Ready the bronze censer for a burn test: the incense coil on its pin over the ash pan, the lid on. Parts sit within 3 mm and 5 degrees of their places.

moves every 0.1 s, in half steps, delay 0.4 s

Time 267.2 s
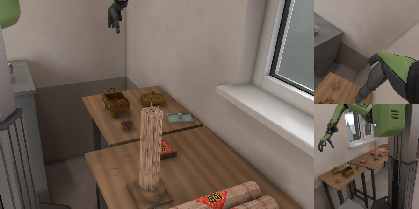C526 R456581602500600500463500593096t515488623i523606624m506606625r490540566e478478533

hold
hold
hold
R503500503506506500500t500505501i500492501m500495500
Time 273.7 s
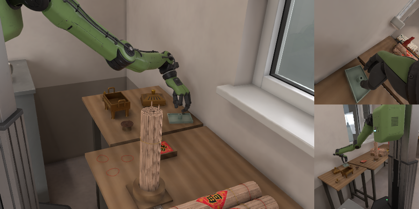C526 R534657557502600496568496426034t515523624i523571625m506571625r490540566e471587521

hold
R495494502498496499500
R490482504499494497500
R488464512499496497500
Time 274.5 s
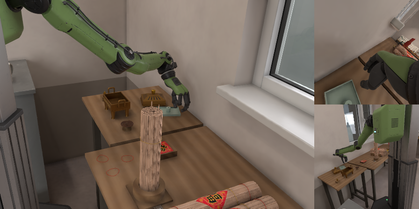C526 R532655558503600495569495428034t515523624i523571625m506571625r490540566e471590519

R482514516503504503500
R491512505
R499504502
hold
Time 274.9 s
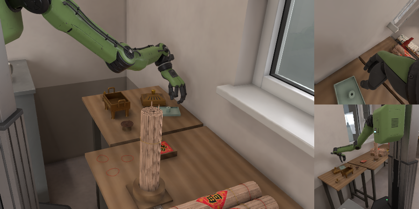C526 R528649565502600498568498427034t515523624i523571625m506571625r490540566e471589521

hold
R499500502500500500500 B500500501
B500500510
R500500500 B500500522
R497500501 B500500529
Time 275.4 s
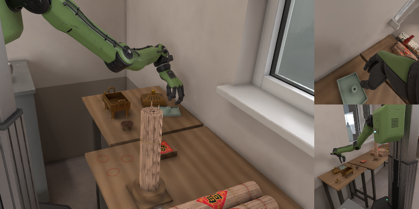C526 R526651566500600499567499426034t515523624i523571625m506571625r490540566e469590523

B500500521
R501500498
hold
hold
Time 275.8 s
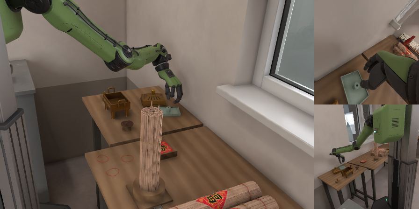C526 R524651571500600499569500428034t515523624i523571625m506571625r490540566e468589526

hold
hold
R501502487498506499500
R506506476496510498500
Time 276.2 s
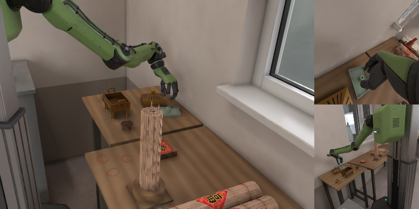C526 R520651576500600499572499431034t515523624i523571625m506571625r490540566e466590530

R504516480498508499500
R502522490500506500500
R500516496
hold
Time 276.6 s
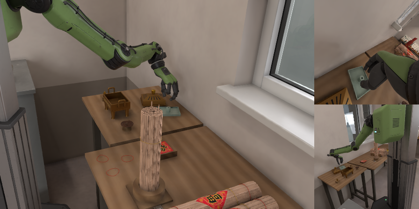C526 R521651575501600499571499429034t515523624i523571625m506571625r490540566e467590530

hold
hold
R500504500
R499516502e499516497
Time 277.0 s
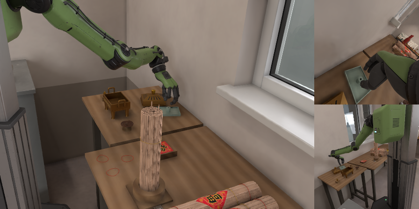C526 R521655572501600498567498426034t515523624i523571625m506571625r490540566e466590530

R499526502e501528498
R500524500e501526498
hold
hold
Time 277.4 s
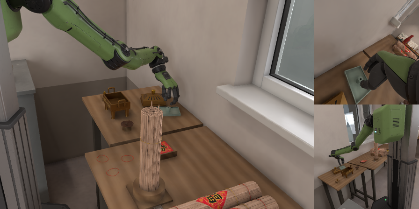C526 R521655572501600498567498426034t515523624i523571625m506571625r490540566e466590530

hold
hold
hold
R498510499503500499500
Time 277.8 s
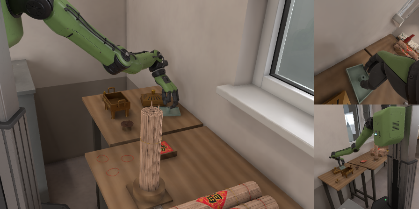C526 R522660572501600498567498426034t515523624i523571625m506571625r490540566e466595530

R496518500t500505500i500496500m500496500
R496522500502500501500i500495500
R500520500502500501500t500502500i500499500m501500500
R500516500502494501500t500506499i500498500m500498500r500500499
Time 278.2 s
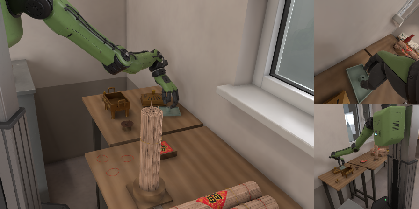C526 R521659572501600498567498426034t515523624i523571625m506571625r490540566e466594530

R500512500500490500500t500501500m500498500r500500501
Rt500503499i500497499r501500500
R500502500500498500500t500498500i500499500r500500501
R499500502
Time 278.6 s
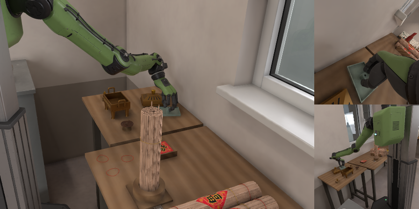C526 R521664572501600500567499426026t515527624i523568625m506568625r490540566e465595530

Rt500502500i500497500m500495500
Ri500495500
Rt500503500m500495500
Rt500503500i500496500m500495500
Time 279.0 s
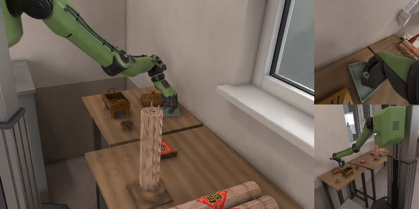C526 R521665572500600500571500429022t515529624i523566625m506566625r490540566e465596529

Ri500495500m500495500
Rt500498500i500495500m500501500
Rt500501500i500499500m500499499
Rt500507498i500499499m500497498r500500498
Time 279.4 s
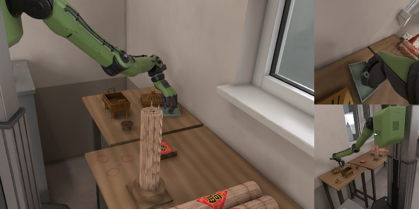C526 R521665572500600500571500429016t515531624i523562625m506562625r490540566e465596529

Rr500500497
Rt500505499m500497499
Rr500500497
Rt501505499i499498499r500500497
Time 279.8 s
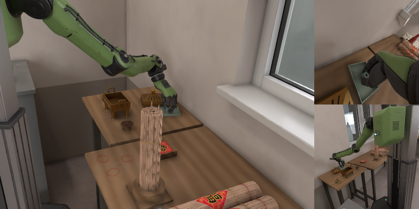C526 R521665572500600500571500429015t515529624i524559626m506560625r490540566e465596529

Rt501506499
Rm500496499r500501498
Rr500501498
R500498500r500501498
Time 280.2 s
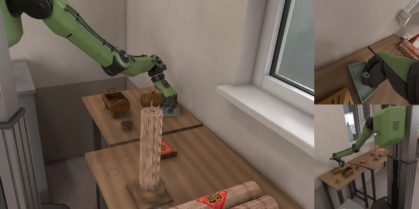C526 R521665572500600500571500429014t515531624i524559625m506560625r490540563e465596529

R500490500t500507498i500497499r500501498e500490500
R500476500e500476500
R498464499r500501499e500464500
R498454499e501458498
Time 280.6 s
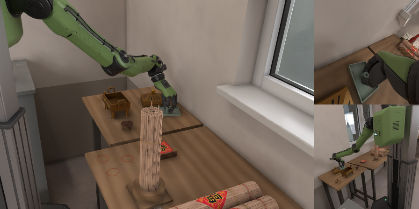C526 R521665572500600500571500429013t516531624i523560625m507559625r490541560e465596529

R498446499t500508498m499495498r500501499e502456496
R501446498r500500498e503456497
R501450498r500500498e501456498
R498454499e500456500
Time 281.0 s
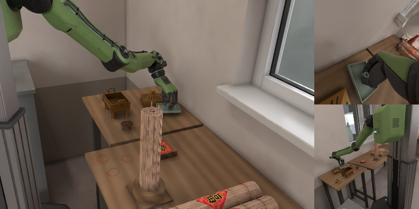C526 R521659572500600500571500429013t516531624i524559625m507560626r490542558e465591529

R498454499e500456500
R498454499e500456500
R500456500e500456500
R500454500e500456500
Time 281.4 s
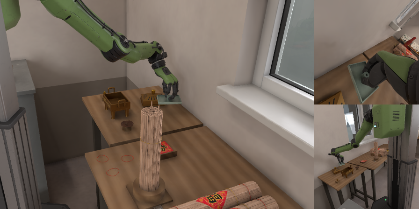C526 R521648572501600500571499429013t515532624i524559625m506559626r490543556e465581529

R500452500e500456500
R500454500e500456500
R498454499e500456500
R498454499e500456500
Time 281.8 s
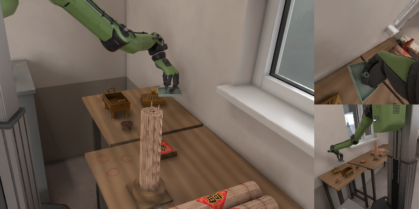C526 R521639572501600500571499429013t515532624i524559625m506559626r490543556e465572529

R498452499e500456500
R500456500e500456500
R500466500e498458504
R500478500e498468504
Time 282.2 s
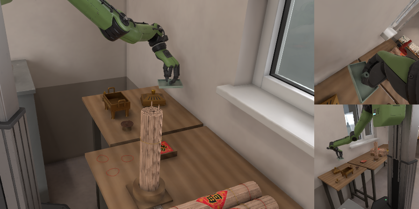C526 R521628572501600500571499429013t515532624i524559625m506559626r490543556e465561529

R498488499e499484502
hold
hold
R493498501500492500500
